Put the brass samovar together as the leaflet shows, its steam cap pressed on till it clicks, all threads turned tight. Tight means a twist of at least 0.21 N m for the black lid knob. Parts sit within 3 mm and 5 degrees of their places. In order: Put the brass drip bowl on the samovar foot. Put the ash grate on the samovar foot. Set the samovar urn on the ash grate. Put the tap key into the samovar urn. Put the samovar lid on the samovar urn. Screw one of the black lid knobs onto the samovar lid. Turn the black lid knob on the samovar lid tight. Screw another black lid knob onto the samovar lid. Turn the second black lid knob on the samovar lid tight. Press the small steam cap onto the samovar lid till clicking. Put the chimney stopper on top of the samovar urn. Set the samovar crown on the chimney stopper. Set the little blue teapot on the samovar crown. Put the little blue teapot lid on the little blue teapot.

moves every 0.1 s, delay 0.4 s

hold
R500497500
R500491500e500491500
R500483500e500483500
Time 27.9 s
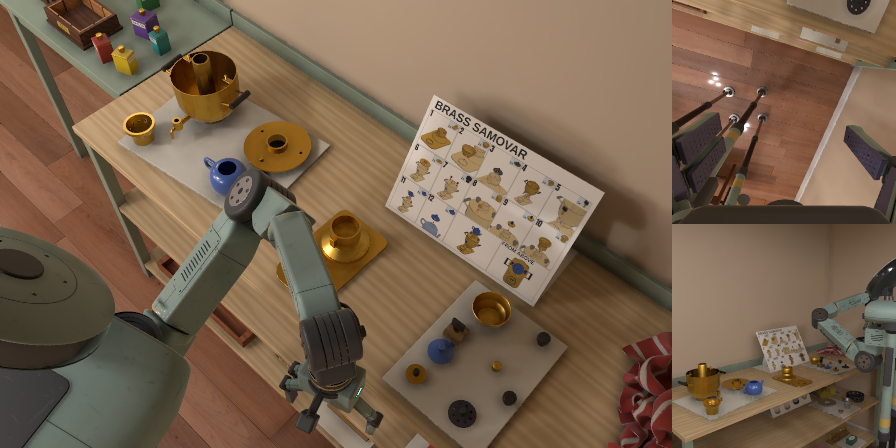C554 R501755345500600500589500454120e470726424

R500481500e500479501
R500485500e500483501
R500492500
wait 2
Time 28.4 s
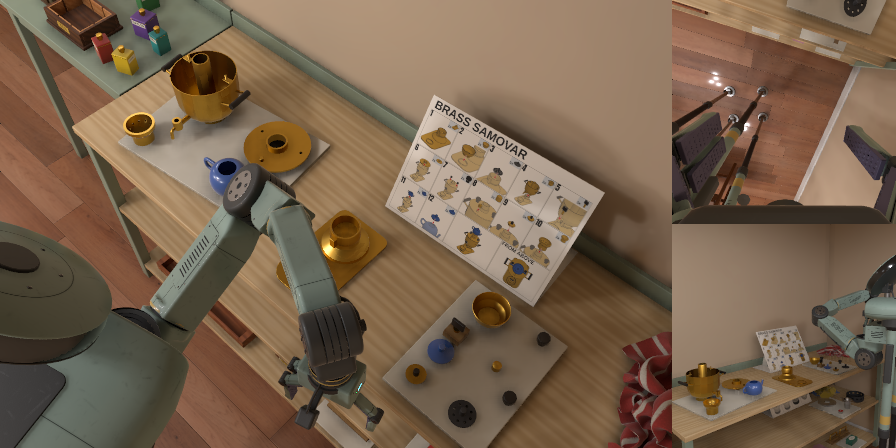C554 R501750345500600500589500454120e470722423

R500499500
hold
hold
B502503498
B507509493
B514516487
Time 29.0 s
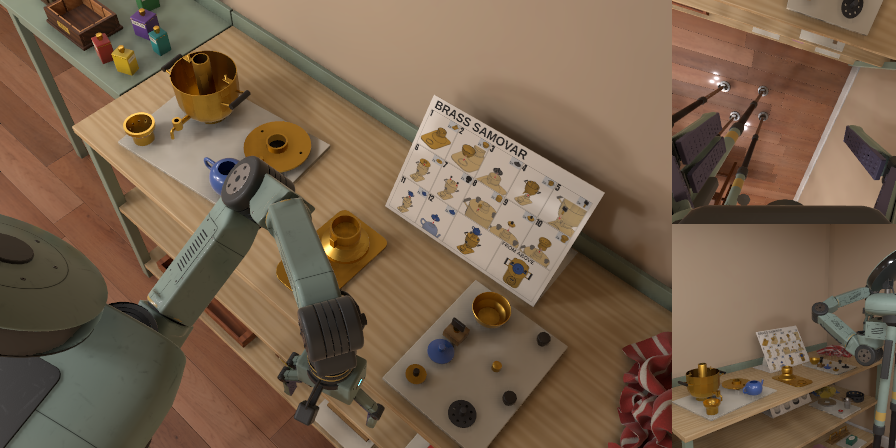C554 R501747345500600500589500454120e470718424

B521523481
B526529476
B529533472
B532536470
B535538468
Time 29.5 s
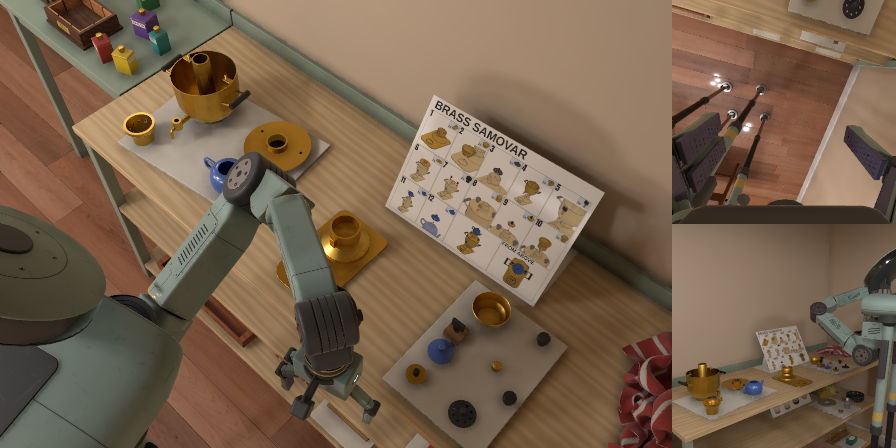C554 R499747349500600500587500451120e471718428

B535539468
B535539468
B532536470
B529532473
B525528476
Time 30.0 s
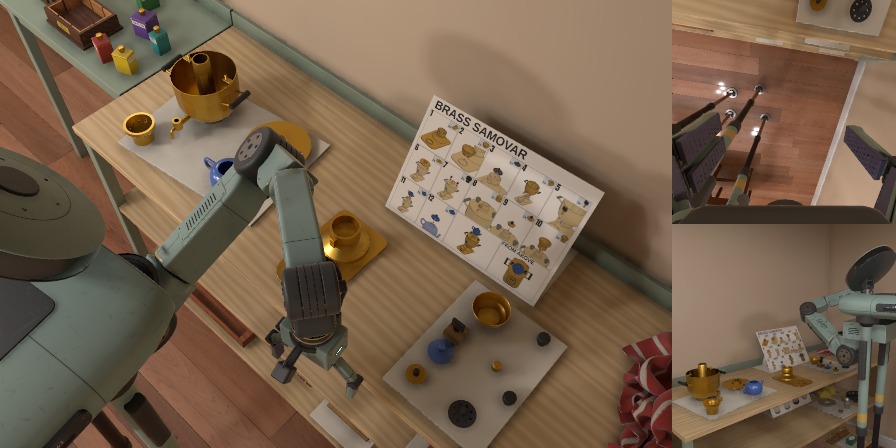C554 R494747360500600500582500442120e473718440

B520522481
B514516487
B507508493
hold
hold
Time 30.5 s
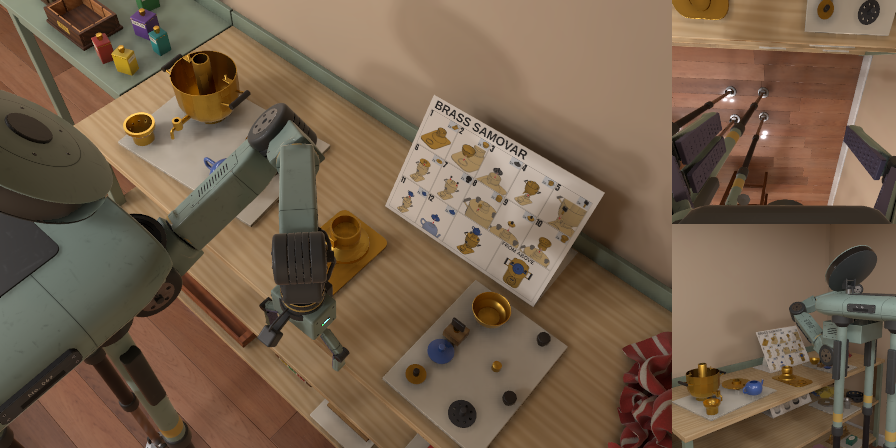C554 R490747371500600500575500434120e478718454

hold
hold
hold
R513503506500499500500
R528506514500497500496
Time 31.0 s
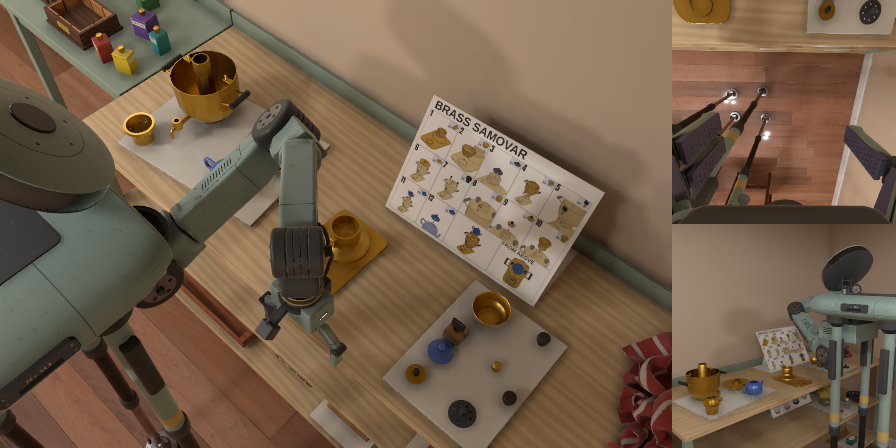C554 R490747373500600500574500433120e480718457

R539513520500495500500
R543520521500495500494
R545524522500495500500
R545526522500494499500
R545528522500494499500
R544529522500494499495
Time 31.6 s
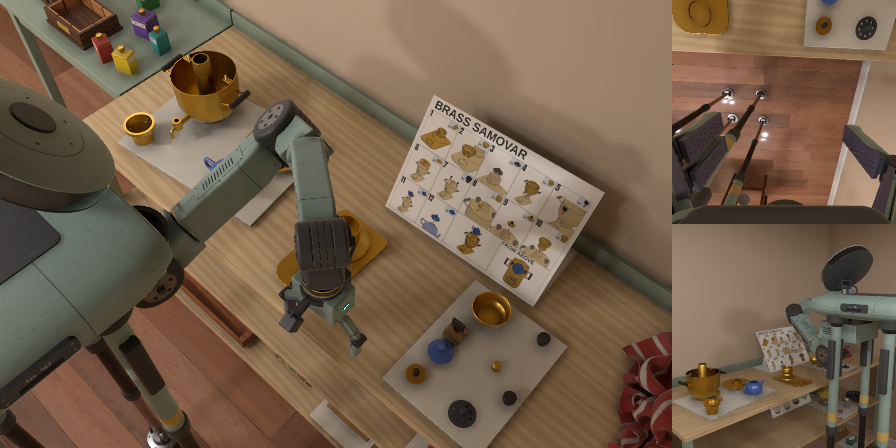C554 R502751379499600500577500437115e480723461

R543529521500495499500e500509506
R543530521500495499496e498502504
R543530521500494499500e501506502
R544530522500494499500
R544531521500495499497
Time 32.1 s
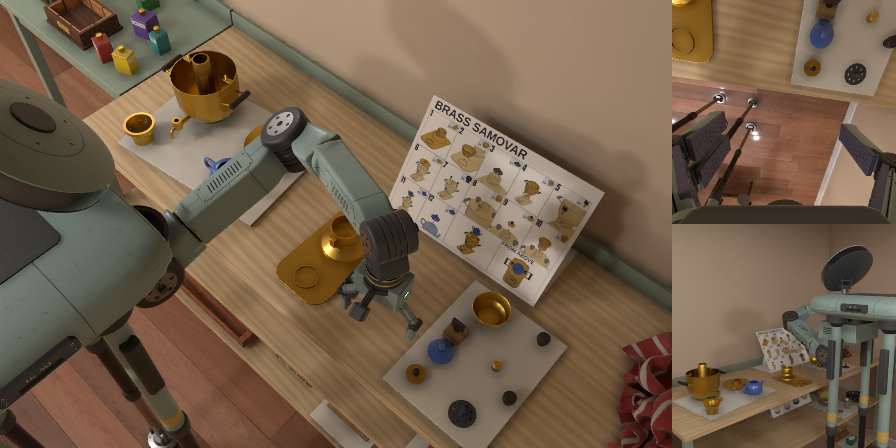C554 R523764391499600500583501444111e481732465

R543531520500495498495
R542531520501494498500
R543531521500494499500
R544531521500494499497
R543531520500495499496
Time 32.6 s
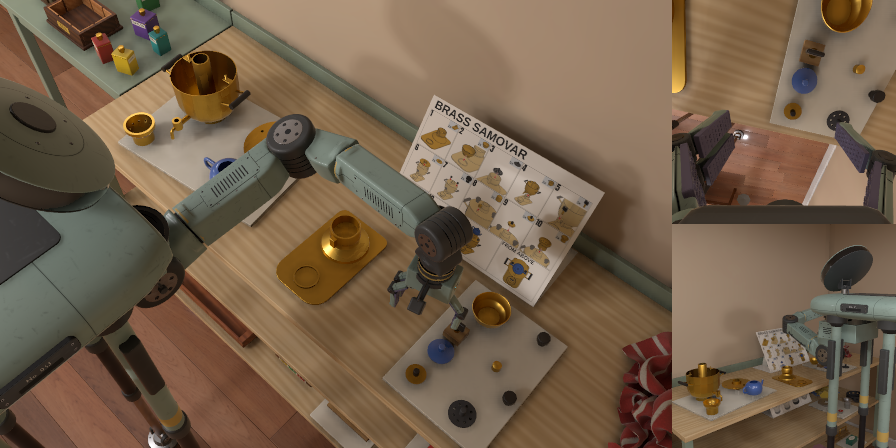C554 R546780403499600499588501452104e484737465

R543531520500495499500
R542530520501495498500
R535524516501495498500
R526516512
R515508506500498499500
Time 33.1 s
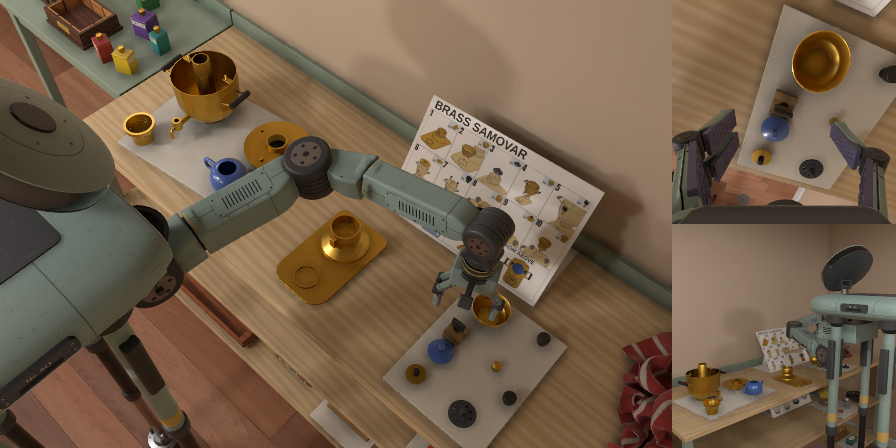C554 R568797415499600499592501462098e490746459

hold
hold
R501499500
hold
hold
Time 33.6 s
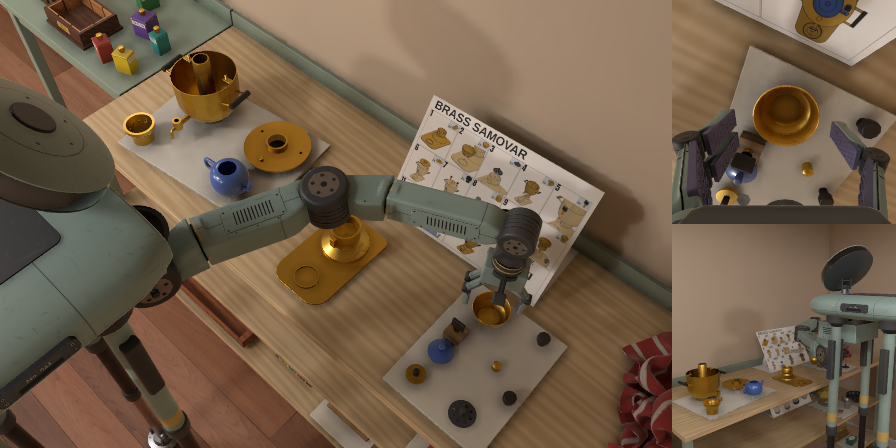C554 R583808423499600500595501468098e497753448

hold
hold
hold
R500500499
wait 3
R500511500500500500496
R500522500500500500493
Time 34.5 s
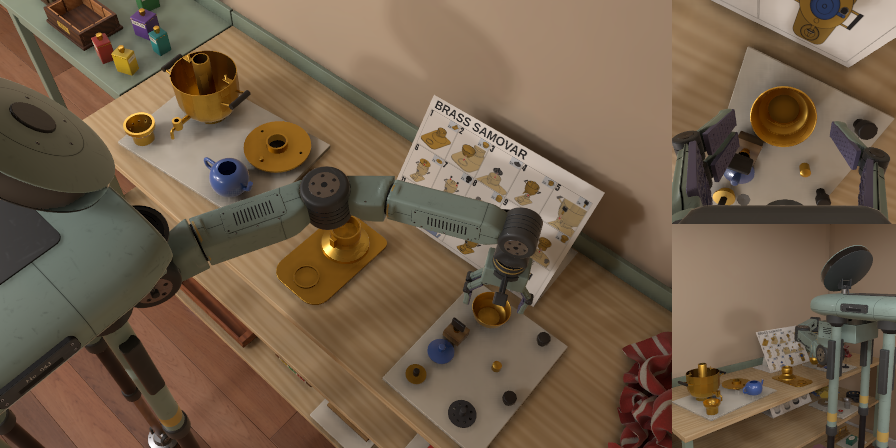C554 R584807423500600500595500468098e497753448

R500526501
R500522500
R500513500
hold
hold
R500499500500500499460
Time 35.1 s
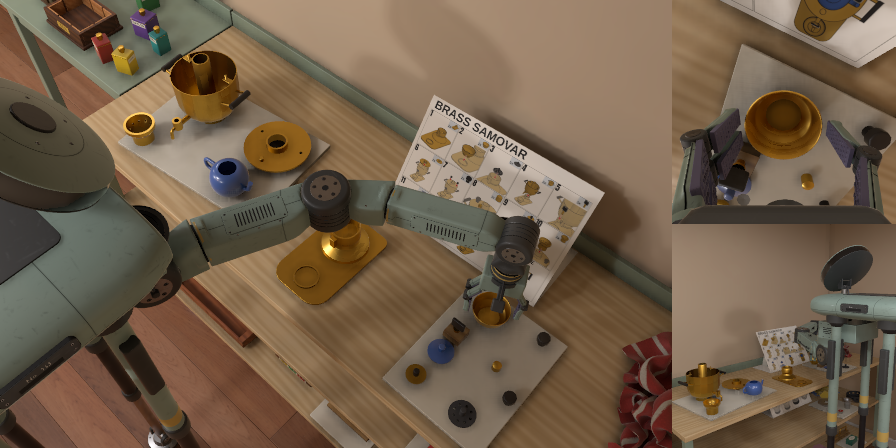C554 R584816423500600500595500468091e497757448

R500499500500500499460
R500500500500500500460
hold
hold
hold
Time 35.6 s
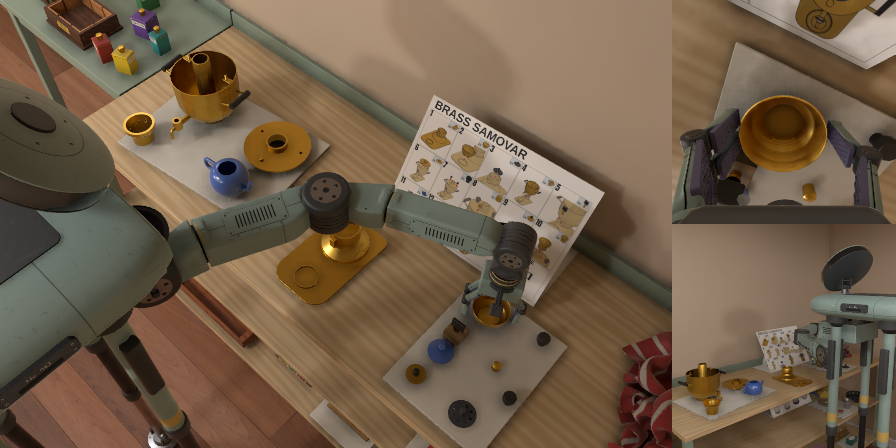C554 R584818423500600500595500468091e497758449

R500500500500500500460
R500500500500500500460
R500500500500500500490
R500500500500500500490
R500500500500500500490
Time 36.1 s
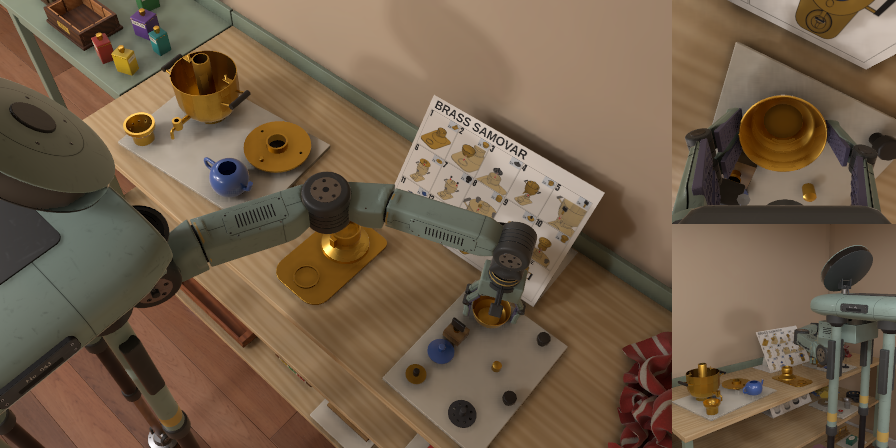C554 R584818423500600500595500468080e497758449

hold
hold
hold
hold
R500486500
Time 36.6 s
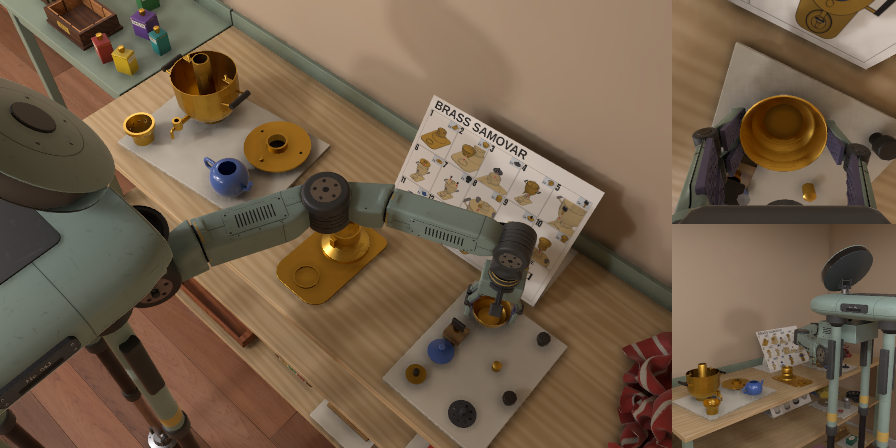C554 R584818423500600500595500468079e497758449

R499470500500499500500
R497455500500497500500
R495448500500497500500
R492447500500497500500
R488447500500496500500
R481450501500496501500
R474452501500496501500
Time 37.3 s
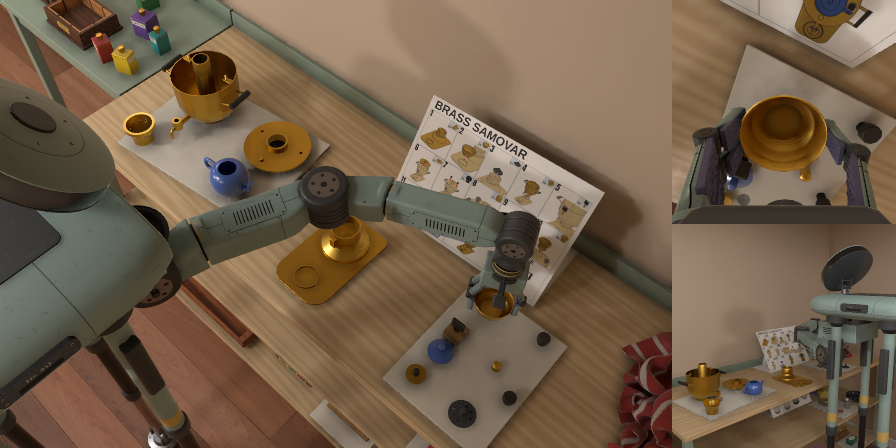C554 R583807423500600500596500470079e496752449

R466461501500497501500
R457469502500497501500
R450483504499496501500
R447494505499496501500
R447506505499497501500
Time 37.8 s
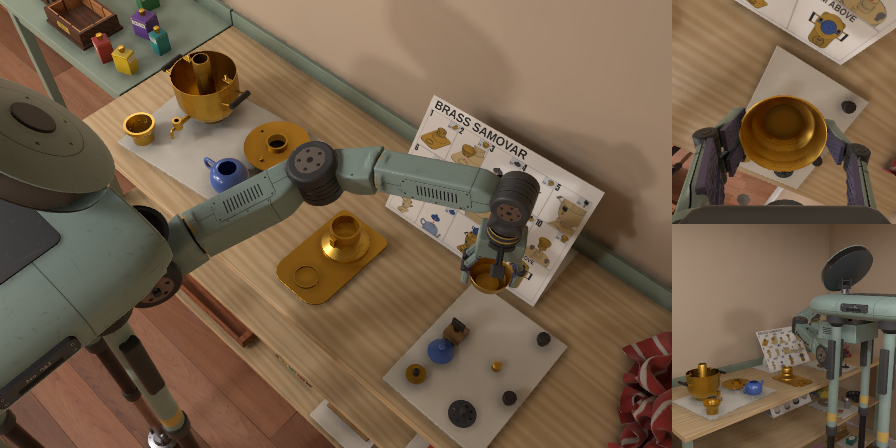C554 R573777423501600500597499478079e489736456

R447513506500497501500
R449519507500496502500
R450523508499496502500
R451526509499496501500
R453528510499496501500
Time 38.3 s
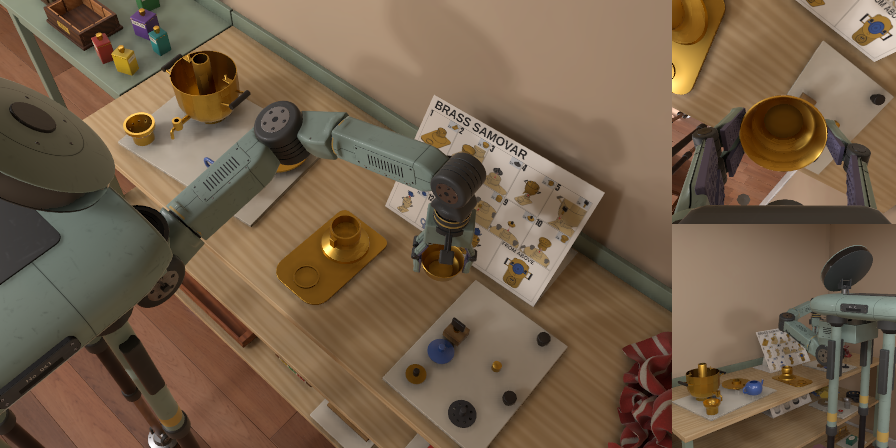C554 R546773424502600500599498484079e472733477

R455530511499496501500e468518526
R456531513499497501500
R457532514499497501500
R458533516500496501500
R460533519500496501500
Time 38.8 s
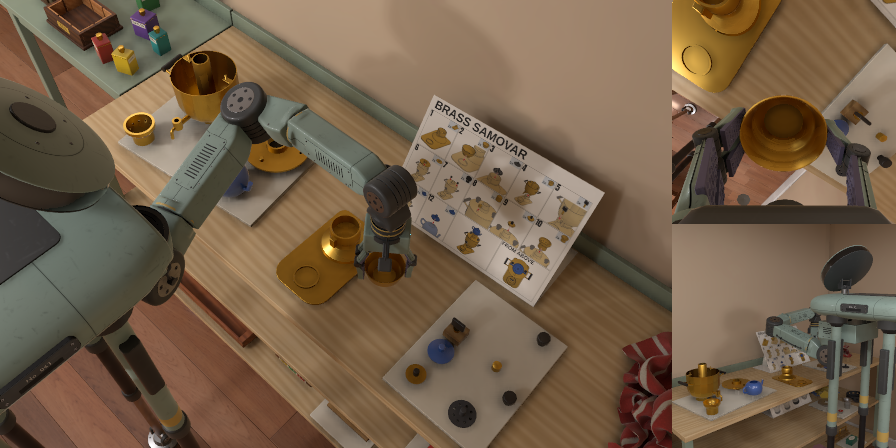C554 R521786428501600500600499491079e454739491

R461532521500496501500
R464531524500496501500
R468528527500497501500
R475523526500497501500
R483515520500498500500
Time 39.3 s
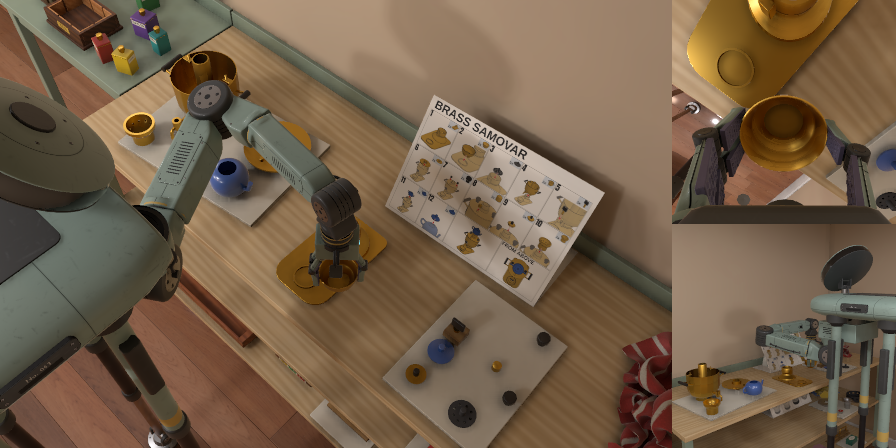C554 R500801435501600500600499497079e437746500

R491508512
hold
hold
hold
R501500500
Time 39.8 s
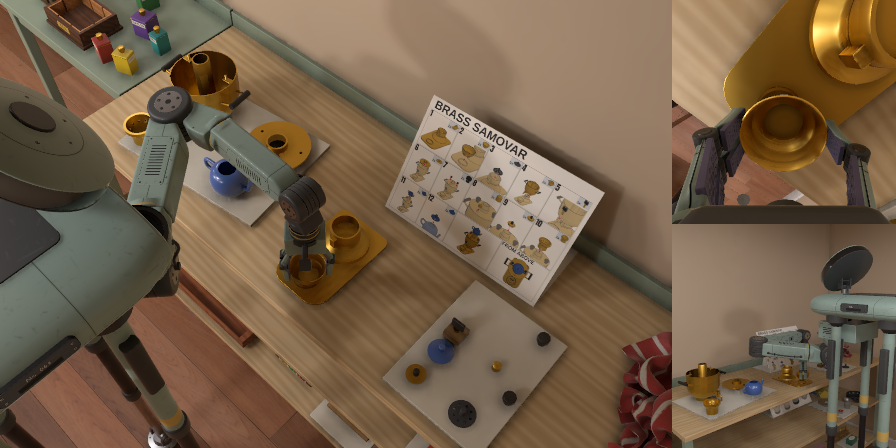C554 R484815448501600499600499503079e413755504

R501502500
R500504500
R500505500
R500506500
R500505499
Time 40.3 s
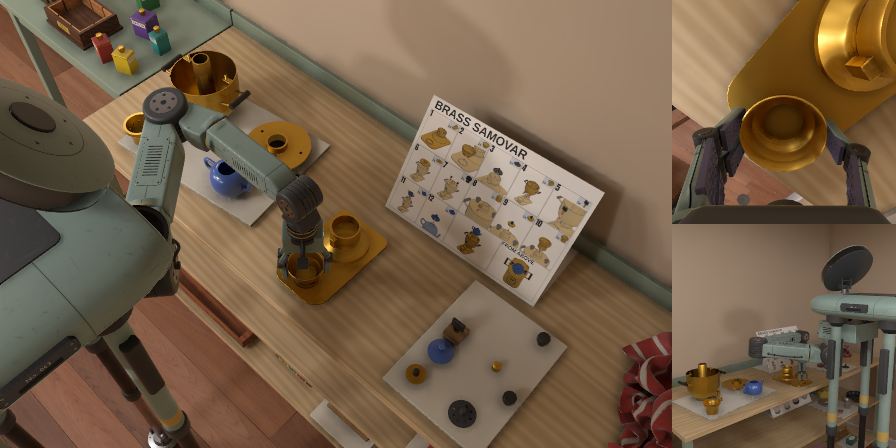C554 R484815448500600500600500503079e413755504

R500505499
hold
R500501500
hold
hold
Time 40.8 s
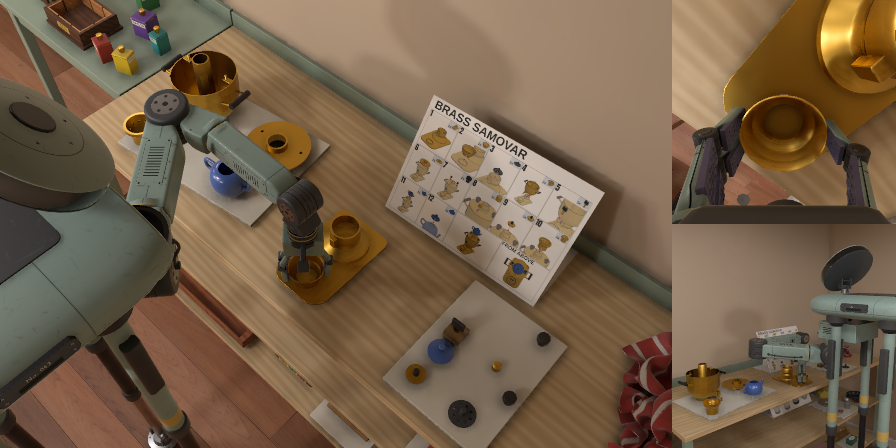C554 R484819448500600500600500503079e413757504

hold
hold
hold
hold
R500500500500500500513
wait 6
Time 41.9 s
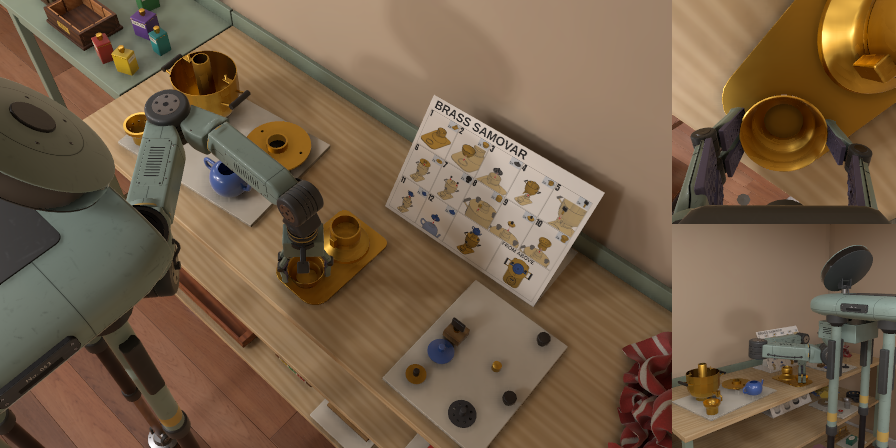C554 R484819448500600500600500503087e413757504

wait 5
R500487501
R502475499500500500494
R511474488500499500500
R522481476500497500488
R532489466500496500500
R537493461500496500489
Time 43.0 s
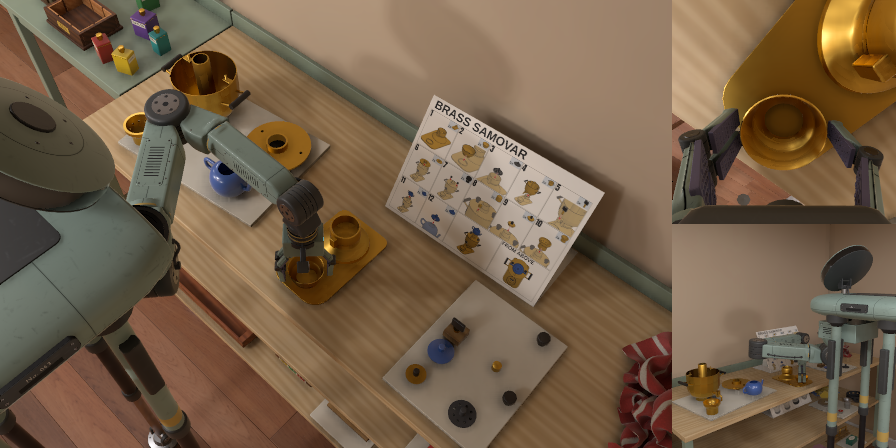C554 R484815448500600500600500503092e413754504

R540495458500496500500
R540497458500496500488
R540498458500496500500
R539498459500496499487
R540498458499495499500
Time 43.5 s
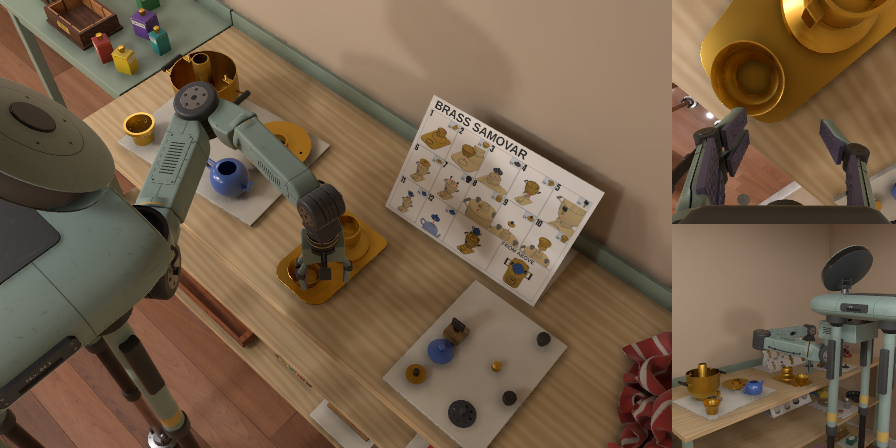C554 R499807433500600500600500508072e441747499

R539499459499495499488e544502466
R539500458500496499500
R539501459500496499488
R539501459500496499500
R540502459500496499487
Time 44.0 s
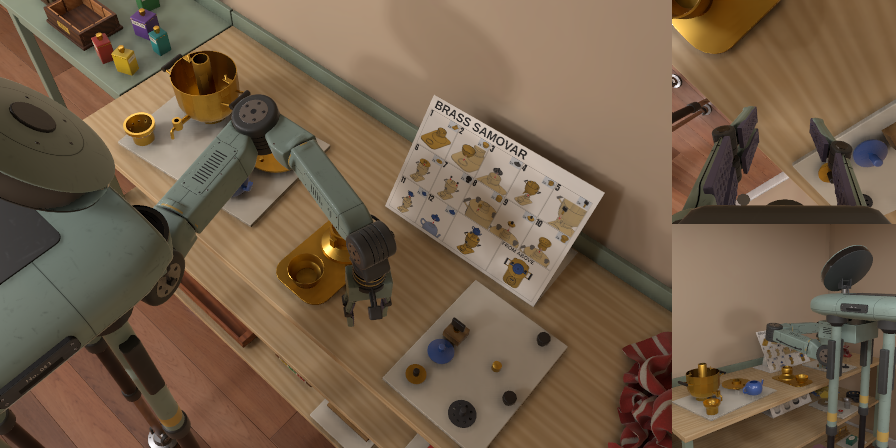C554 R519806414499600500599501516055e465745486

R540503459500496499500
R540504459499495499492
R539505460499496499500
R538507461500496499500
R532508468500496499500
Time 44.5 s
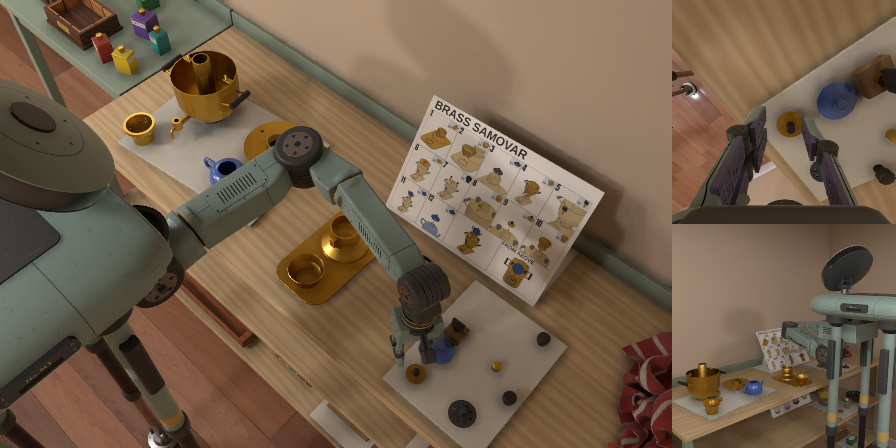C554 R540807392499600500597501523036e487745464

R523508477
R512505490
R505502497
hold
hold
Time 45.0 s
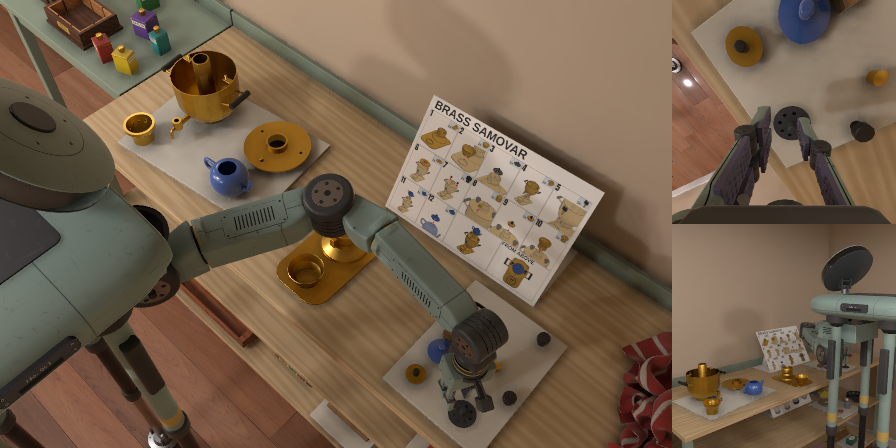C554 R561809372499600500595501531028e500749438

hold
hold
R500508500500499500496
R500515500500499500493
R500517500
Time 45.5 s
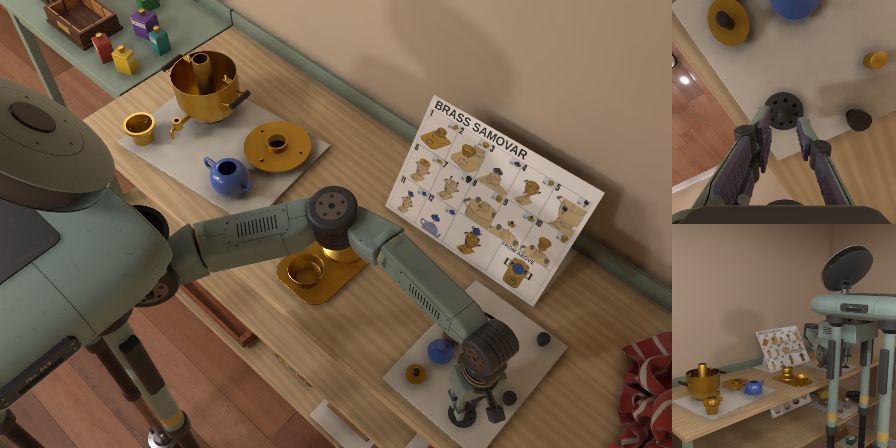C554 R564811369500600500595500531028e501750434

R500514500
R500509500
hold
hold
R500500500500500500476
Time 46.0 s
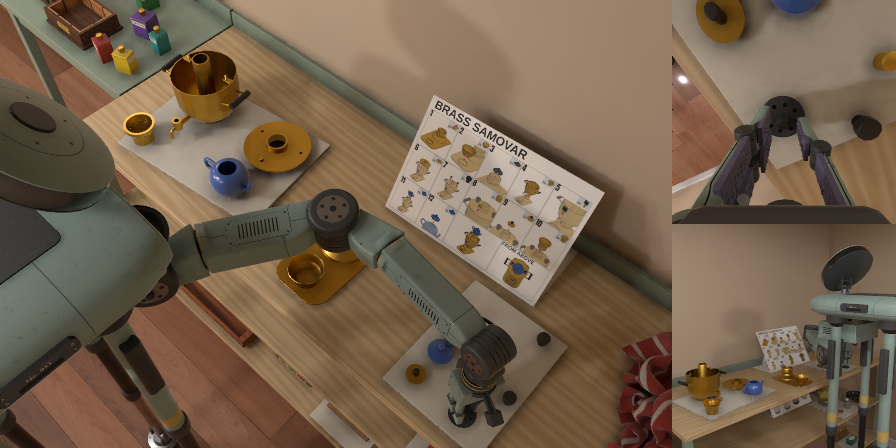C554 R564816369500600500595500532028e501752434

hold
hold
hold
hold
hold
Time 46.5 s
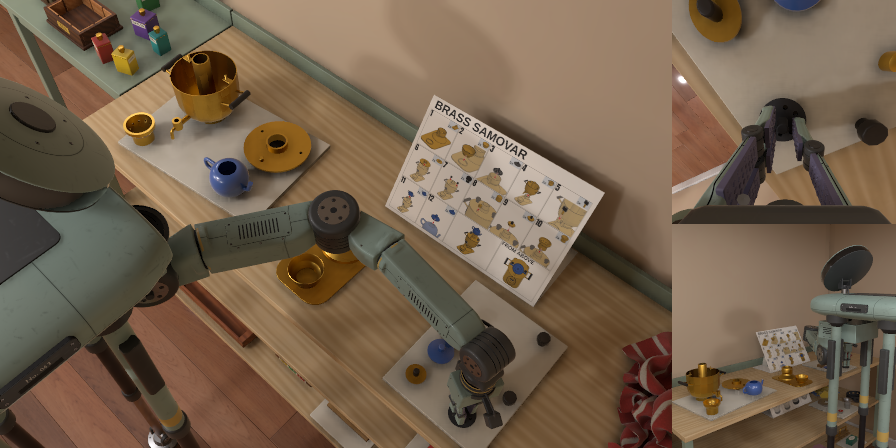C554 R564818369500600500595500532015e501753434

hold
hold
R497488505
R493477512500499500500
R487472525500497500500
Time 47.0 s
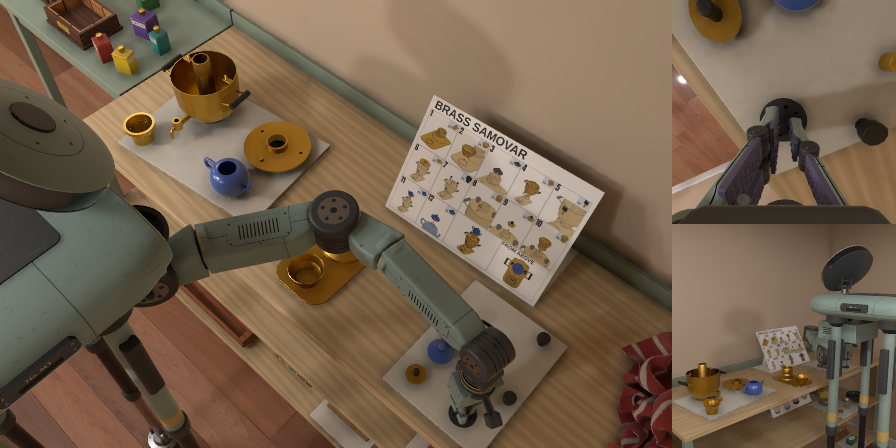C554 R564818369500600500595500532010e501753434

R481476535500496500500
R478478543500496500500
R477482544500496501500
R476484545500495501500
R476486546501495501500
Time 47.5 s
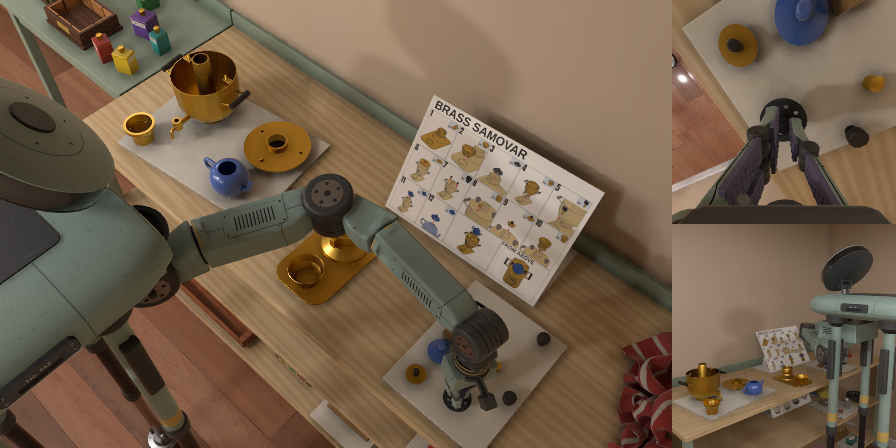C554 R560809376501600500594499535010e499749440

R476487546500496501500
R475488546500496501500e470497539
R476490546500496501500
R475491548500496501500
R475493547500496501500
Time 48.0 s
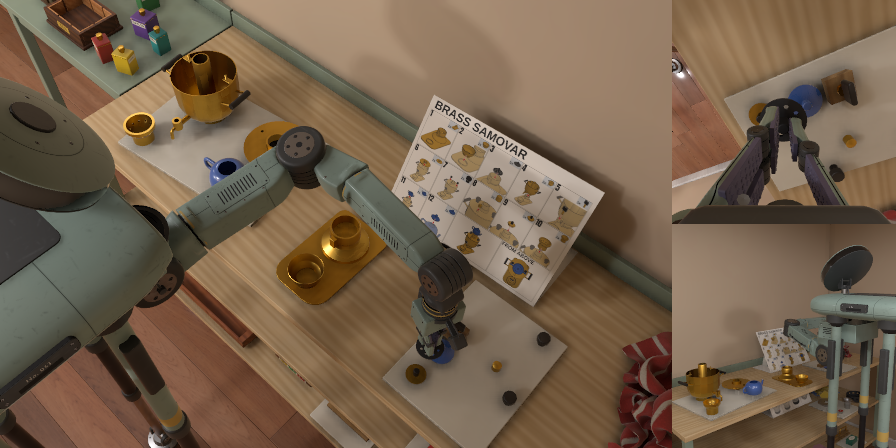C554 R547800400501600500591499542010e486742464

R475494547501495501500
R476496547501495501500
R476497547500496501500
R475498548500496501500
R475500547500496501500
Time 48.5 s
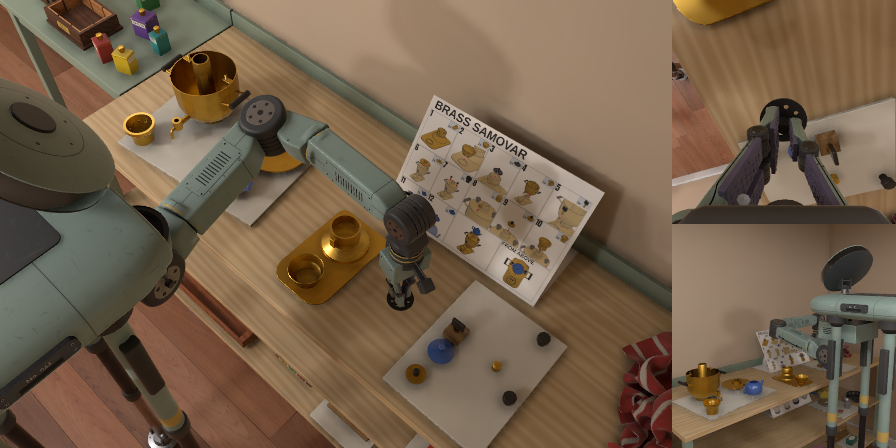C554 R531795426501600500587499550010e463740486

R475502547500496500500
R475505547500496500500
R476507545500495501500
R478509543501496501500
R482509535501497500500
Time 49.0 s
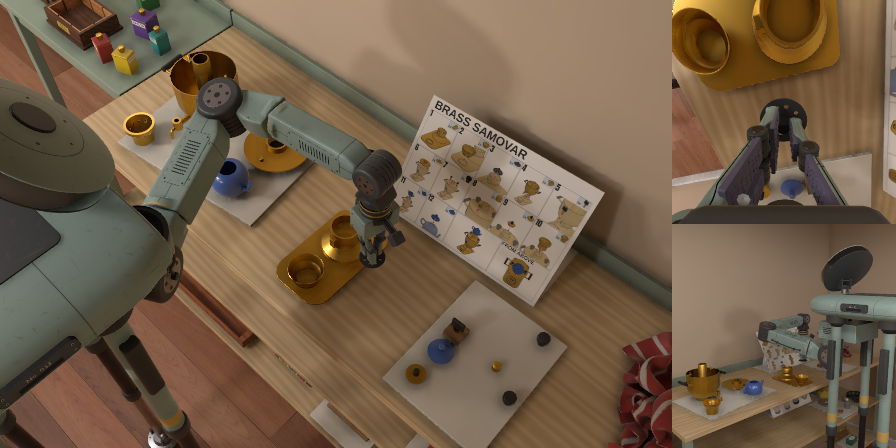C554 R517795451501600500583500556010e440741498

R486508526500497500500
R493504513
hold
R500500500
hold
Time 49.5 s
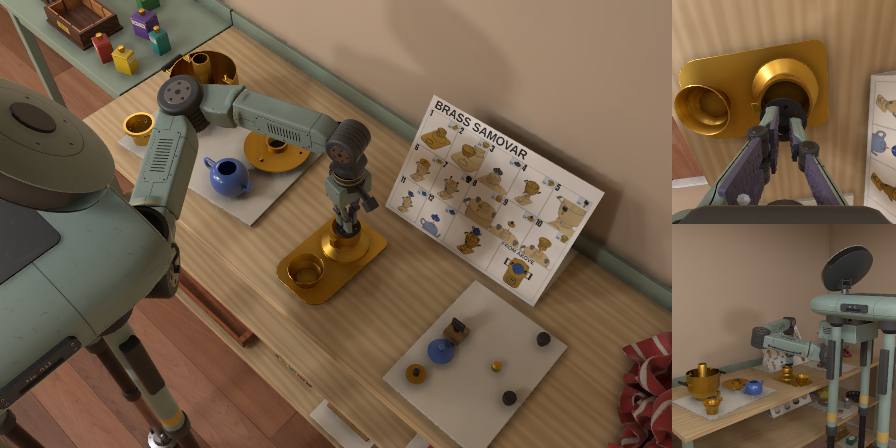C554 R507799469501600500579500561010e424745502

hold
R501501499501500500500
R501505499
R501518499
R501528500
R501520500
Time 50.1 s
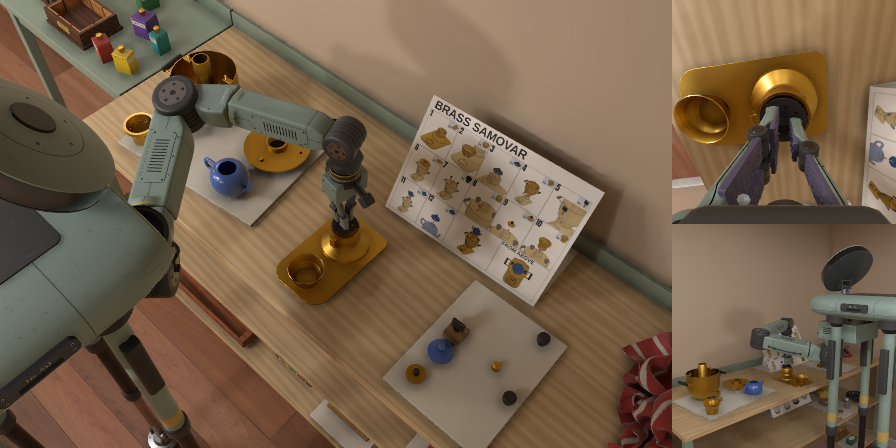C554 R506799472500600500578500562010e421745503

R500506500
hold
R500501500
R500501500500500500510
R500501500500500500506
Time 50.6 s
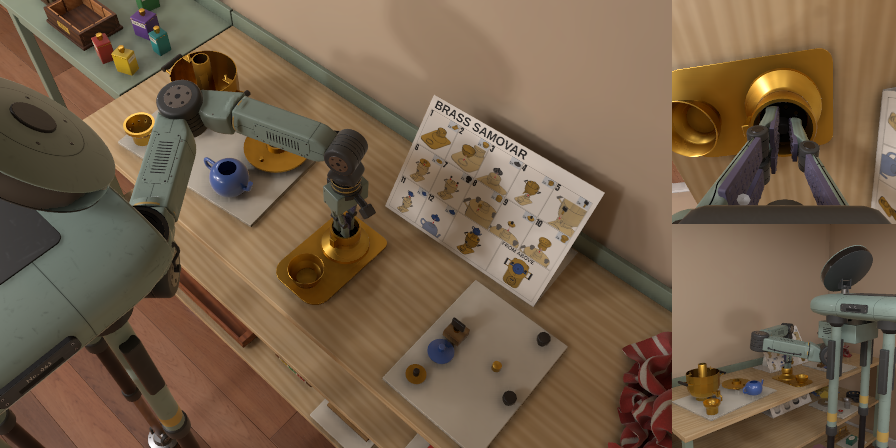C554 R506808471500600500578500562010e422749503

hold
hold
hold
hold
R499487501
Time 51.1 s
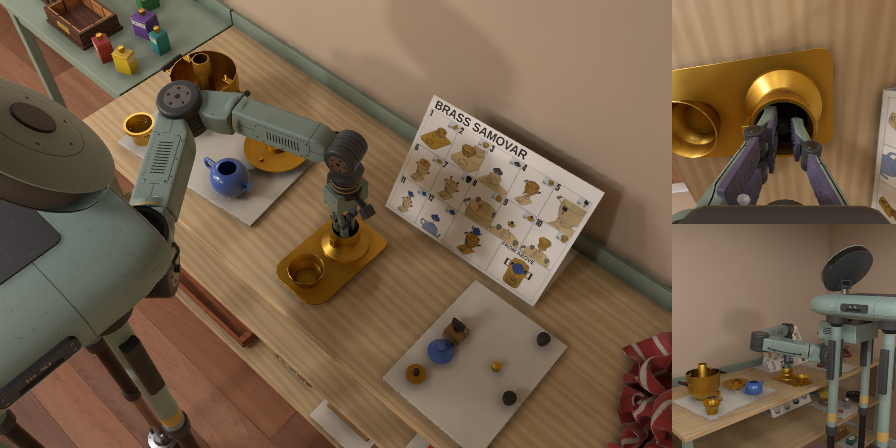C554 R506808471500600500578500562016e422749503

R497475503500499500504
R488471514
R478473527500498500507
R472476536500497500500e463497501
R469479538500497501504
R468482539500497501500
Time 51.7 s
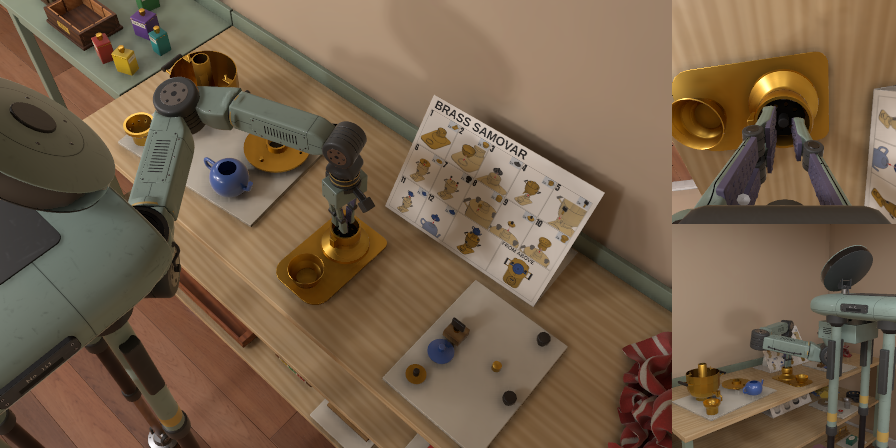C554 R505801472500600501578499563019e421747503

R468483540500497501505
R468484540500497500500e463482490
R467484540500497500505e465480488
R467485540501497501500
R467486542500497501504
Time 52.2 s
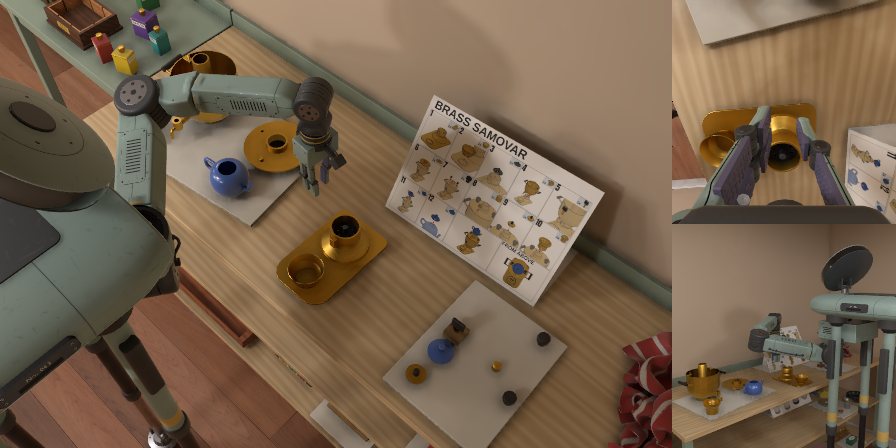C554 R487789494500600500574500567031e398744501

R468486541500497500500
R467487541500497500504
R466488541501497501500e481484488
R467488542501497500505e484481487
R467487542501497500500
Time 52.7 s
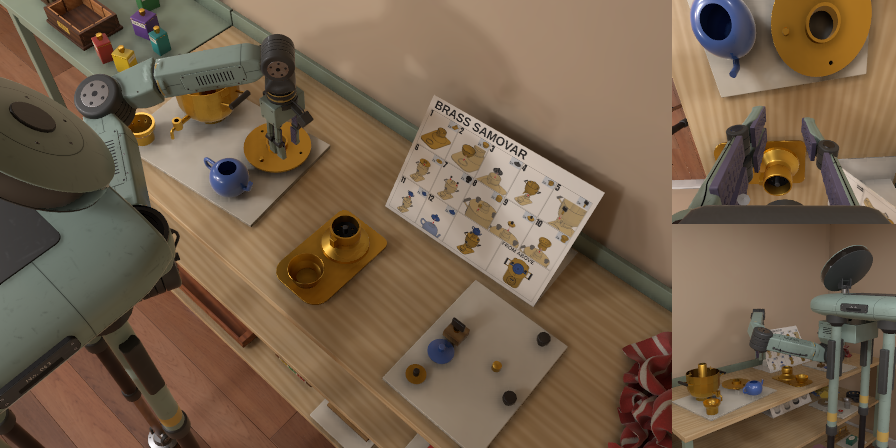C554 R471781513500600500571500571039e385739497

R466489541500497500505
R466490542500497501500
R467490542501497500504
R467491542501497500500
R467492542501497500505
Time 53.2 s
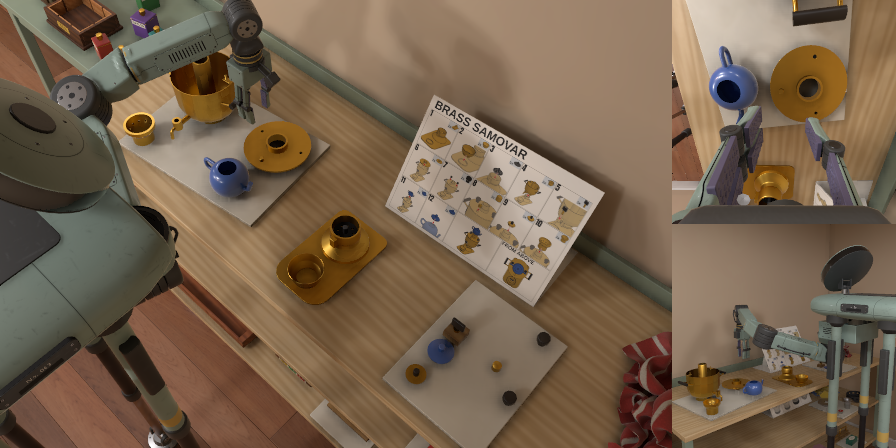C554 R450774536500600500567500575051e375734491

R466493543501497501500
R467495541501497501500
R468497541501497501500
R469499540501497500500
R475502533501498500500
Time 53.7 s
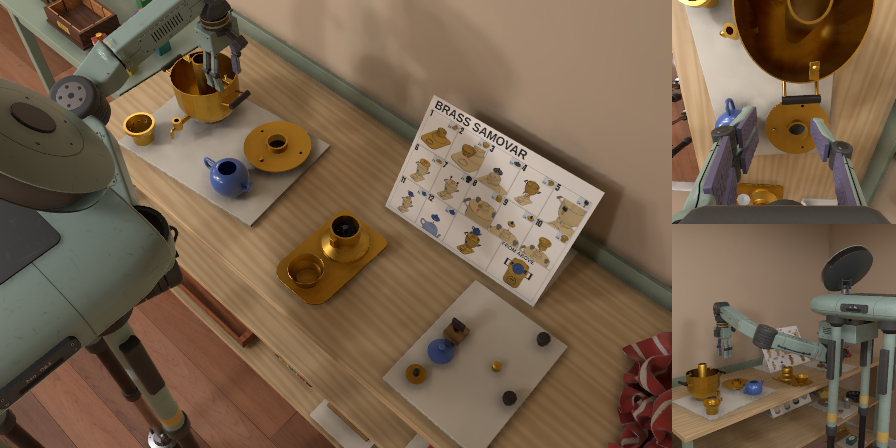C554 R431769558501600500562500578059e376734491

R482504524501498501500
R491503514
hold
hold
hold
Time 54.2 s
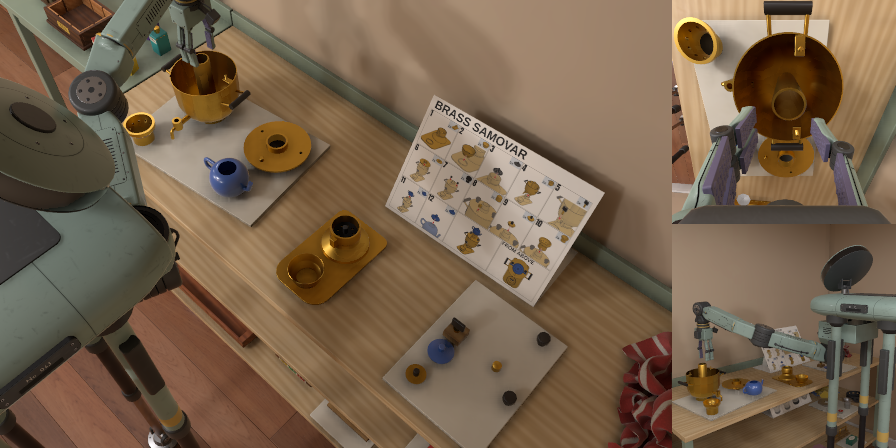C554 R416769576501600499559500581059e385734495

R500510500
R501520500500500500496
R501526500
R501527500500500500494
R500524500
